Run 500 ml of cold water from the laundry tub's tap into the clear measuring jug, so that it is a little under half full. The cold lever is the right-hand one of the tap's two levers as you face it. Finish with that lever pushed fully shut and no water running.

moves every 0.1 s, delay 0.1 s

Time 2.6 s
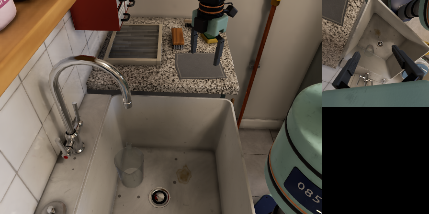C544 R532607415500600500567500425080e583476378

hold
R495506499
R487515499500501500500
R476529498500505500500
R466541497499510500500
R458549496499518500500
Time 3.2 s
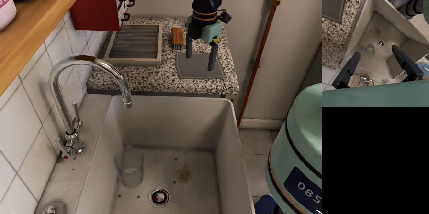C544 R526613414500600500564500423080e579479380

R454554496499525500496
R452556495499531500500
R451557495499536500496
R452557495498539500500
R453557496498541501494
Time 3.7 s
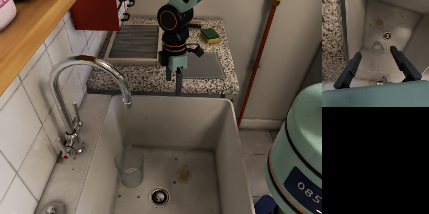C544 R507636412500600497529497404072e555496386

R454558496498542501500
R456560496499542501495
R459563496499541500500
R462565497498538500495
R467567498498534501500
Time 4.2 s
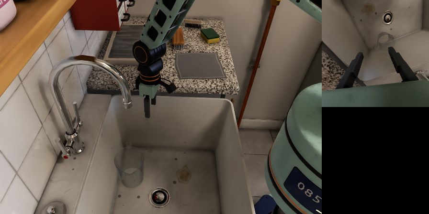C544 R488662410498600495469495405057e534520385

R472569499499528501496
R477569499500521501500
R482566500500513501500
R488559500500507501500
R493552501
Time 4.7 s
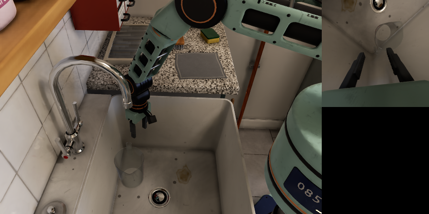C544 R477691409497600495439494421052e523549384

R496542501
R498533501
R499522501
hold
hold
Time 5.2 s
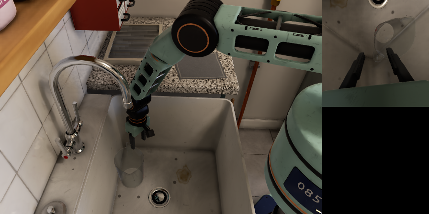C544 R476706410496600495438493422052e521566385

hold
R501502500
R501511499
R500523498500500500485
R500533497
R499536497500500500478
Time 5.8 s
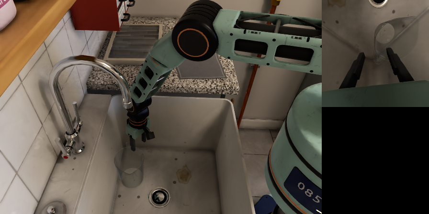C544 R476710409496600495438493422052e522570385

R499532498
R499526499
R499516499
hold
hold
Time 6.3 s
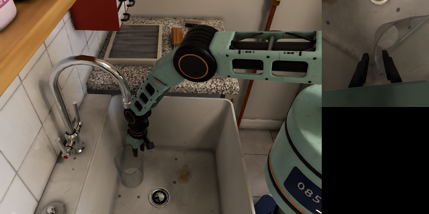C544 R475723409496600495438493422030e523584384

R501500500500500500470
hold
hold
hold
hold
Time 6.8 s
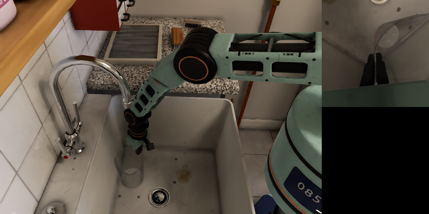C544 R476723408496600495438493422004e523585384

hold
hold
hold
R500498500
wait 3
R502491497
R504483491
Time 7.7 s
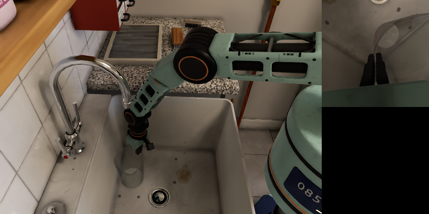C544 R475723408496600495438494422004e523585384

R508479480
R513481469
R517489461
R517497458
R515507463
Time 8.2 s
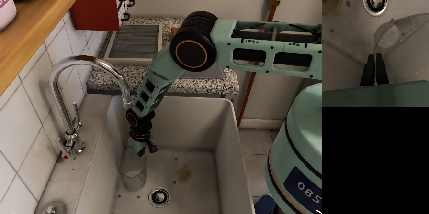C544 R479717400496600495438494422004e520573381

R512514472
R508517482
R505515490
R502510495
hold
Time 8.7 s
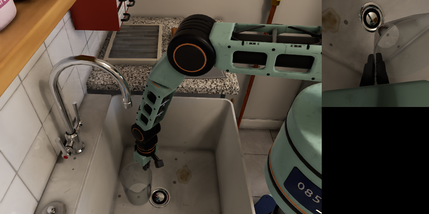C544 R484722388496600495438494422004e519574376

hold
hold
hold
R500499500500500501528
hold
hold
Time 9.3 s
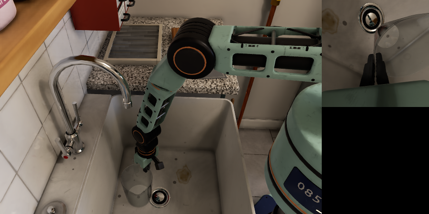C544 R484723388496600495438493422004e519575376

hold
hold
hold
R501493500
R501480501
R502462502
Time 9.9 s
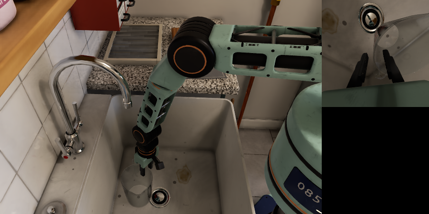C544 R484723388495600495438493422034e519575377

R502445504
R501433508497505499500
R499427512493512498500
R496427517488521497500
R493431521484529497500
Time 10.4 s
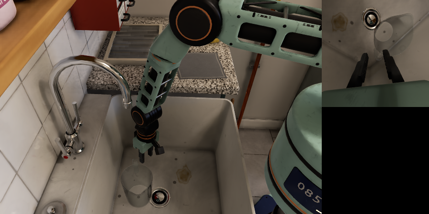C544 R485701390495600492434491425034e520553379

R491437522480535497503
R490443522479538496500
R488447520478539496505
R487450518478538496500
R485452517478538497500
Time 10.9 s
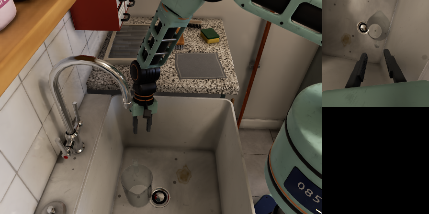C544 R481674399491595470407481469039e529537391

R481453516478538497500
R475454514478539497503
R469455512478539497500
R460456509479539497500
R451459505479538497500
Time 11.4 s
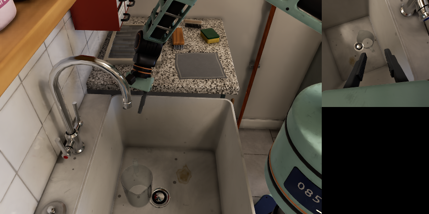C544 R472654405472583451406486530042e537531400

R442465499480535497500
R437472494482531497500
R438480490487523498503
R444487488492515499503
R454493488496508500503
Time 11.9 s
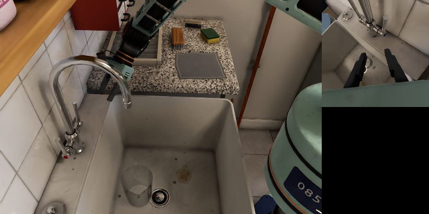C544 R448640405452571449431505572042e536533398

R464496490499503500503
R476498493500501501503
R487499496
hold
hold
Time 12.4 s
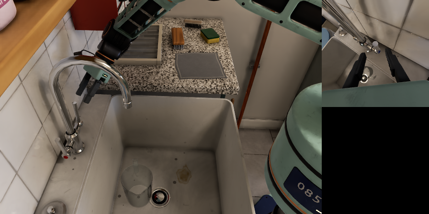C544 R434638401448569450436508577045e530539394

hold
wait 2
R495505496500500500495
R490512492500500500491
R486518488
R486519487500500500489
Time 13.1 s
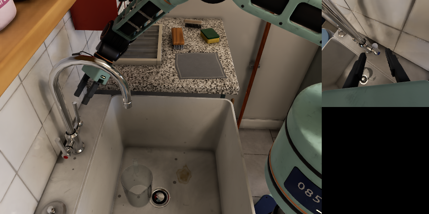C544 R432640399448569450436507577045e529541393

R487516488
R490513490
R494509493
R497504497
hold
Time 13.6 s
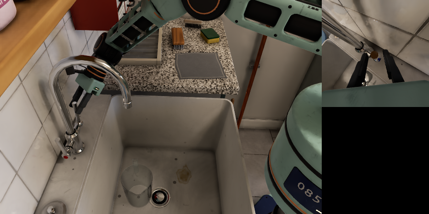C544 R427647395448569450436507576034e526549391

R500500500500500500466
hold
hold
hold
hold
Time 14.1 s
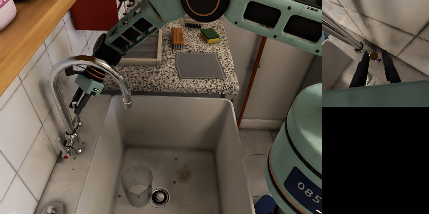C544 R427647394448569450436507576018e526549391

hold
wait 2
R503499500501500507500
R506498500501500514500
R509498500502500521500
R511499500502500525500
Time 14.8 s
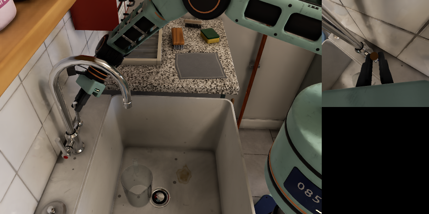C544 R427647394444566450436504576013e528548393

R513500499503500529500
R514501499503500531500
R514503499503501533500
R514503499503501533500
R513504499503501532500
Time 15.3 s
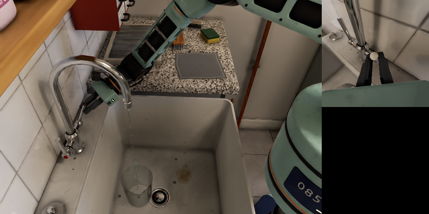C544 R432647394422539451440476576013e540552412

R511505499503501530500
R510505499503501527500
R508505500502501522500
R505503500502501515500
hold
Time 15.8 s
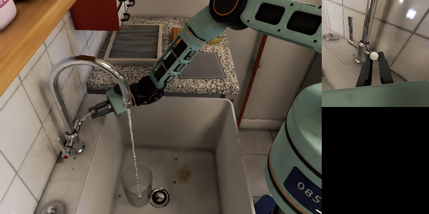C544 R437649394413505452455453576013e549572422

hold
hold
hold
hold
R500500500
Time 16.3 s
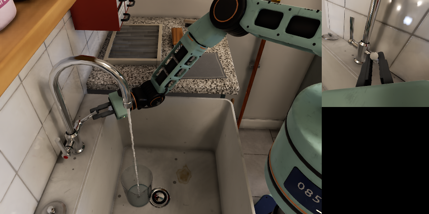C544 R438649394412500452458450576013e550576422

R500501500
hold
hold
hold
hold
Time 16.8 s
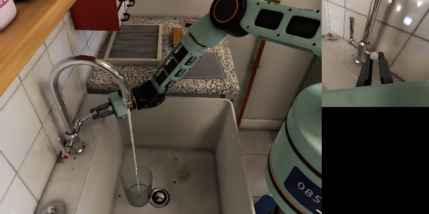C544 R438649394412500452458449576013e550576422

hold
hold
hold
hold
hold
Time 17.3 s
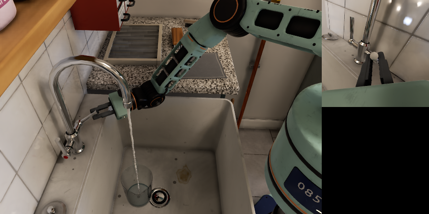C544 R438649394412500452458449576013e550576422

hold
hold
hold
hold
hold
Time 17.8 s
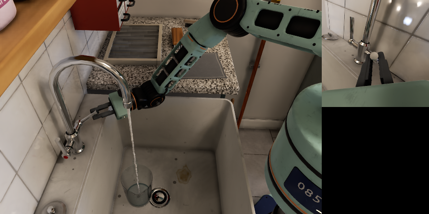C544 R438649394412500452458449576013e550576422

hold
hold
hold
hold
hold
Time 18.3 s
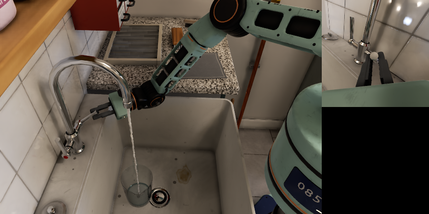C544 R438649394412500452458449576013e550576422

hold
hold
hold
hold
hold
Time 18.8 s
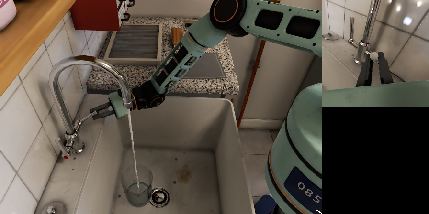C544 R438649394412500452458449576013e550576422

hold
hold
hold
hold
hold
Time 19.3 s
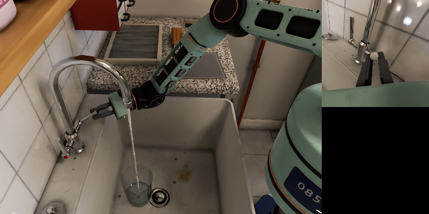C544 R438649394412500452458449576013e550576422

hold
hold
hold
hold
hold
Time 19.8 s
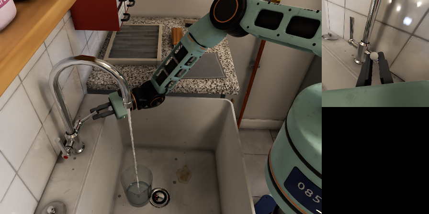C544 R438649394412500452458449576013e550576422

hold
hold
hold
hold
hold
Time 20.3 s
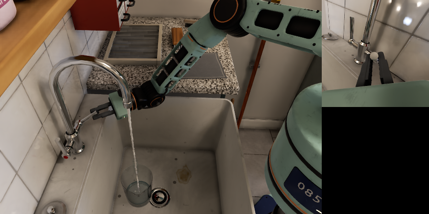C544 R438649394412500452459449576013e550576422

hold
hold
hold
hold
hold
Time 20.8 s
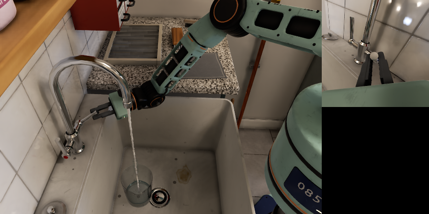C544 R438649394412500452459449576013e550576422

hold
hold
hold
hold
hold
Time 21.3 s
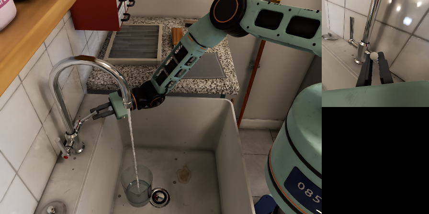C544 R438649394412500452459449576013e550576422

hold
hold
hold
hold
hold
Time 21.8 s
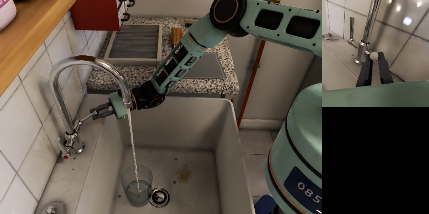C544 R438649394412500452459449576013e550576422

hold
hold
hold
hold
hold
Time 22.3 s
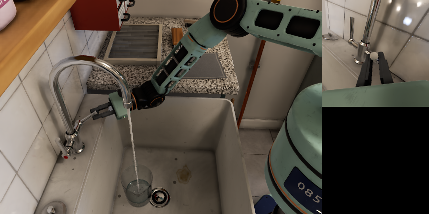C544 R438649394412500452459449576013e550576422

hold
hold
hold
hold
hold
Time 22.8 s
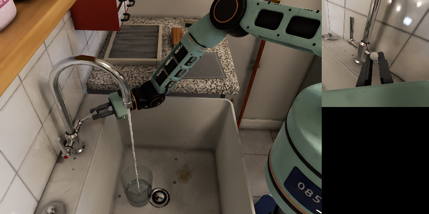C544 R438649394412500452459449576013e550576422

hold
hold
hold
hold
hold
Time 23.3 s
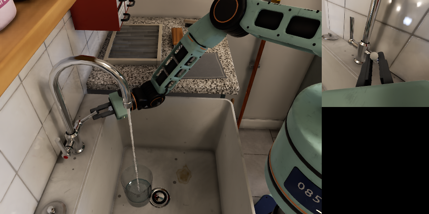C544 R438649394412500452459449576013e550576422

hold
hold
hold
hold
hold
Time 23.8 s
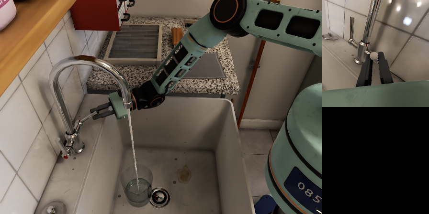C544 R438649394412500452459449576013e550576422

hold
hold
hold
hold
hold
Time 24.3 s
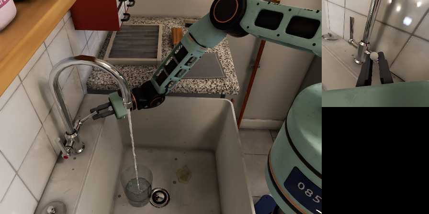C544 R438649394412500452459449576013e550576422

hold
hold
hold
hold
hold
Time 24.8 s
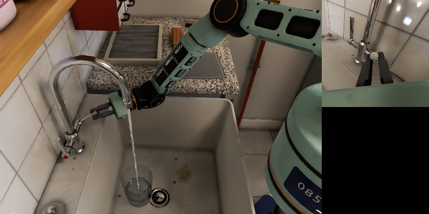C544 R438649394412500452459449576013e550576422

hold
hold
hold
hold
hold
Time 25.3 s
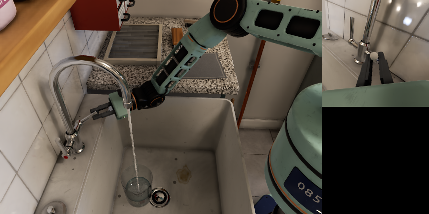C544 R438649394412500452459449576013e550576422

hold
hold
hold
hold
hold
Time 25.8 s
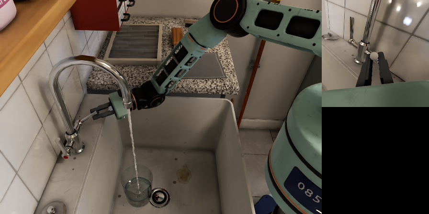C544 R438649394412500452459449576013e550576422

R499500500
R498500500501500498500
R496498500501500492500
R494497500500501484500
R490495501499501476500
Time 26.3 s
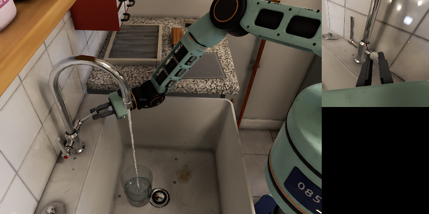C544 R438649394413502452457450575013e550575422

R488494500498500472500
R486495500498500469500
R485496500497500467500
R484497501497500466500
R483498501497500466500
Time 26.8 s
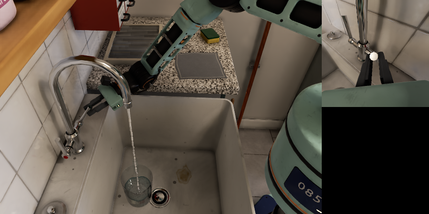C544 R434647394420535451441472576013e542554415

R484500501498501467500
R485501501498501469500
R487501501499501474500
R490502500499501479500
R493501500
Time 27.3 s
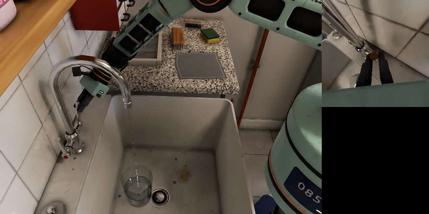C544 R428647394444566450435503576013e528547394

R496501500500500494500
hold
hold
hold
R499500500
